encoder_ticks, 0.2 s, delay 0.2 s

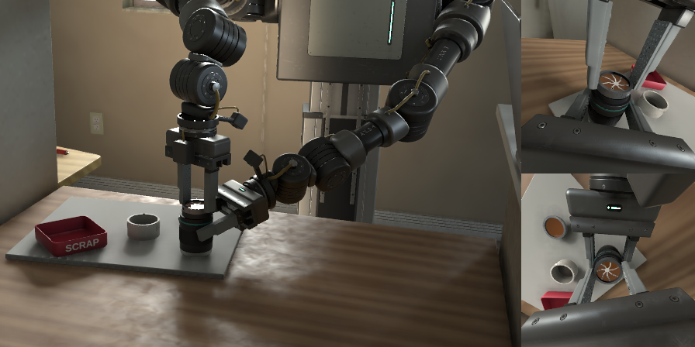R joints 102 20 -128 63 -64 26 -9, 650 -293 904, 0 0 -100, 59 80 0, 48. L joints 56 -20 -86 35 3 -4 -120, 653 -296 856, 57 -77 -28, -81 -59 0, 57. Torso joints 719. Camera 1858 -143 1351, -95 -3 -31, -5 100 4
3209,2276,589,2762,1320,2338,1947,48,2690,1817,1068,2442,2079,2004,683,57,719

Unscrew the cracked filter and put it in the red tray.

3208,2276,590,2757,1321,2337,1344,42,2688,1818,1067,2444,2082,2005,681,48,719
